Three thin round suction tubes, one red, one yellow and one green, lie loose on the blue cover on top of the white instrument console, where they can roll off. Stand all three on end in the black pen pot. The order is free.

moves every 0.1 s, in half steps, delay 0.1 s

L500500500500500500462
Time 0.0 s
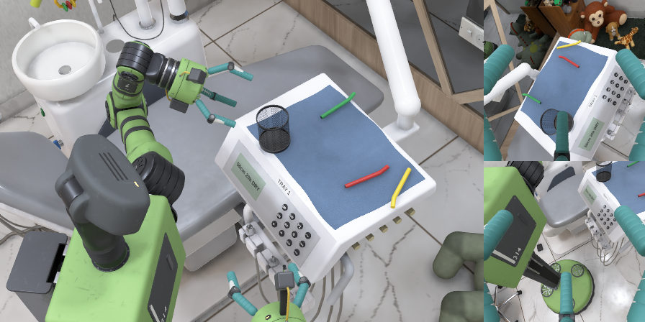C553 R480756380474537589588473538102e467793301 L472768490588544482479504402102e400805524

L517502514502498501500
L541504535505496503500
L576512559510492507500
L602522574514490507500
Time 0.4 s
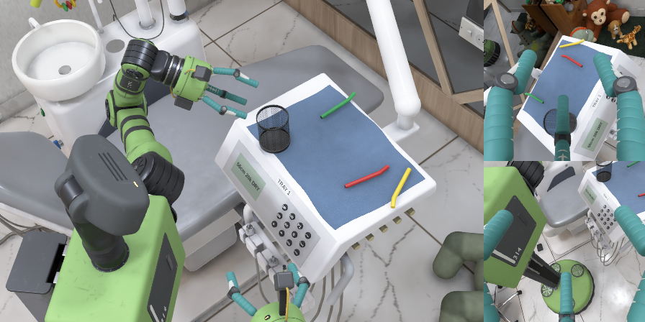C553 R480756380474537589588472538102e467793301 L477769494587546485480506402064e401803525

L621538578519486511500
L630554572520484514500e537460520
L630574555521482515500e544460521
L624594534520482516500
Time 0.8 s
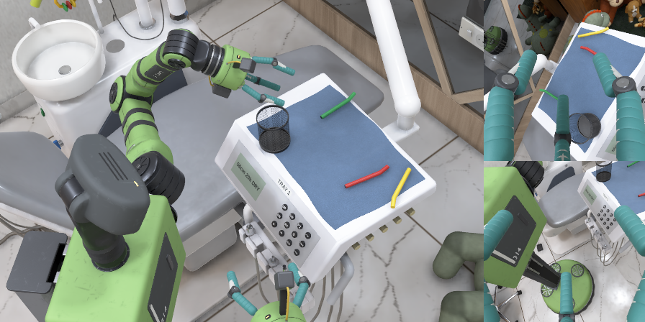C553 R480756380474537589588472538102e467793301 L498777506584554497487514402064e406797528

L615612513520484516500
L604624494520484516500
L589634476518486517500
L576640463518488517500
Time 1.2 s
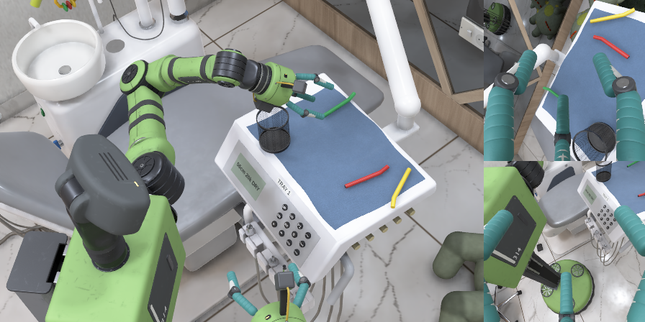C553 R480756380474537589589472538102e467793301 L514793507579561509493523403064e413791530

L565644455515488517500
L555646448513488516500
L546642444509490516500
L537634446507492515500
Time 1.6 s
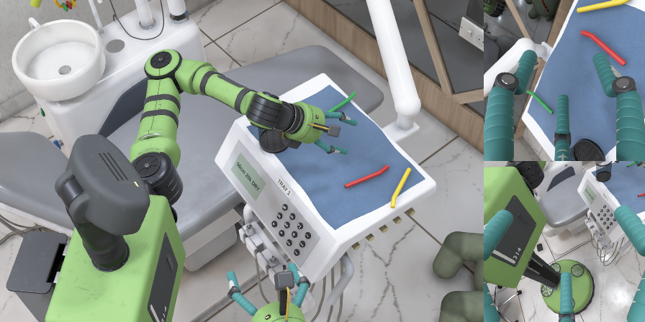C553 R480756380474537589588472538102e467793301 L526820498571568521498532405064e432785531

L528616452507492512500
L519598458505494511500
L511570469504496508500
hold
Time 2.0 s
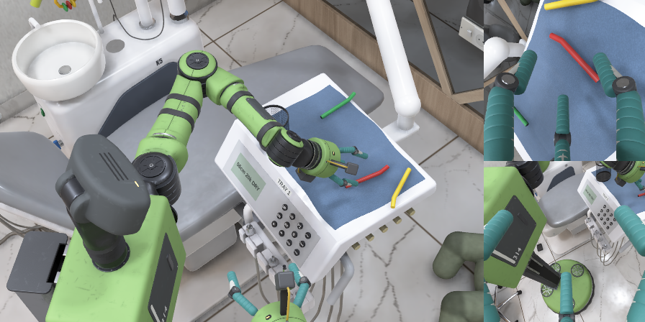C553 R480756380474537589588473538102e467793301 L530836492566571525499534406064e445786529

hold
hold
hold
hold
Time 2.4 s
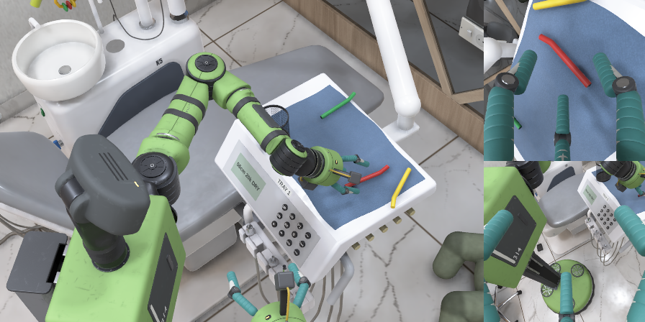C553 R480756380474537589588472538102e467793301 L530839490565572526499535406064e449787528

L498520513500500500470
L496538524500500500463
L495552528
L495550521
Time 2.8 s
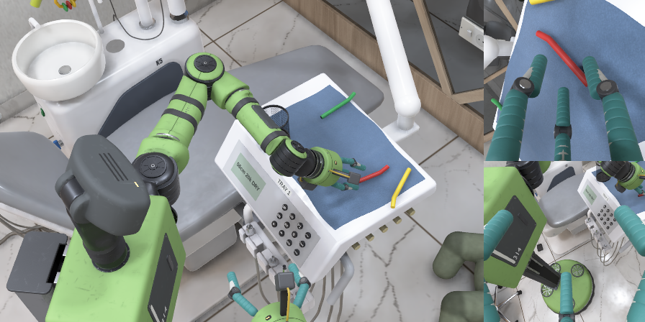C553 R480756380474537589588473538102e467793301 L530844493565572526499535406027e447787528

L497542512
L498532506
L500518500
hold
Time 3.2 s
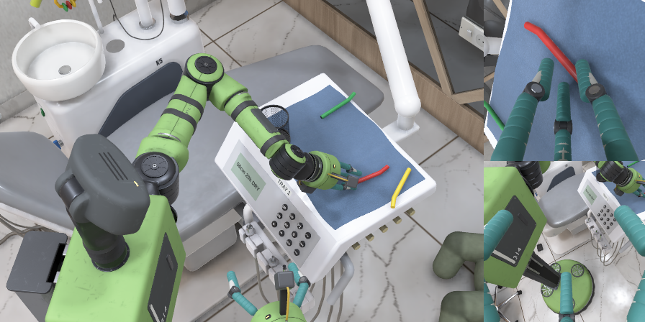C553 R480756380474537589588473538102e467793301 L530850495565572526499535406027e447788529

hold
L499502502498500499473
hold
hold
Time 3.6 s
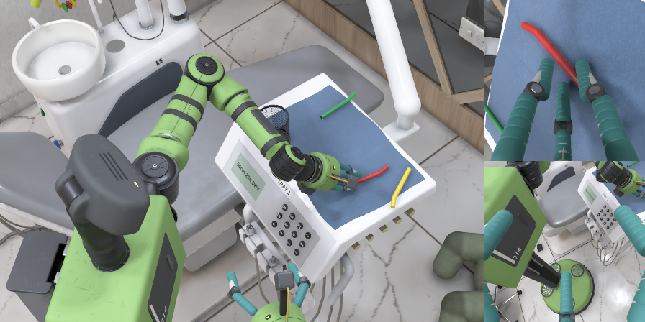C553 R480756380474537589588472538102e467793301 L530850495565572526499535406024e447788528

hold
L500496500
L500476500
L500452500
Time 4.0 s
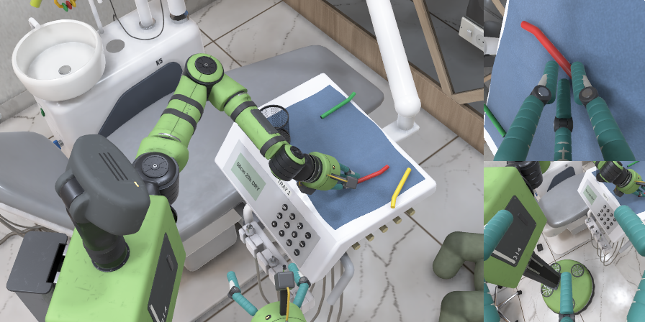C553 R480756380474537589588473538102e467793301 L530850495565571526499535406016e447788529

L500434500
L501430498
L501448498
L500472500
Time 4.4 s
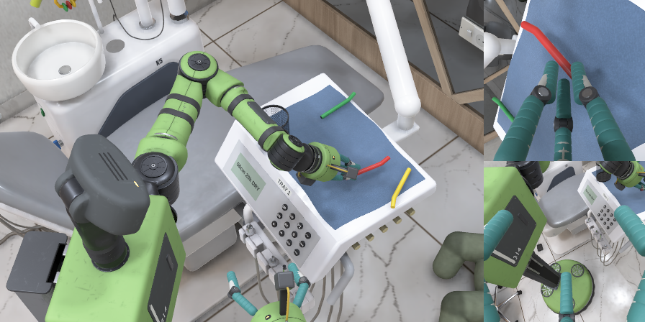C553 R480756380474537589588472538102e467793301 L530840495565572526499534406016e445787529

hold
hold
hold
hold
L489482509485488494500
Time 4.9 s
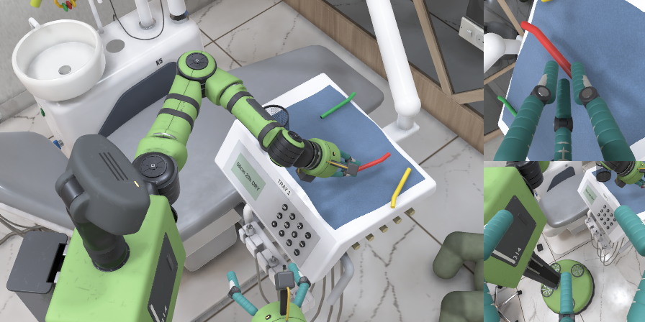C553 R480756380474537589588473538102e467793301 L530838495565571526499535406016e444786529

L476462520468476490500
L460440533447462485500
L450428541435454482500
L444420546428448482500
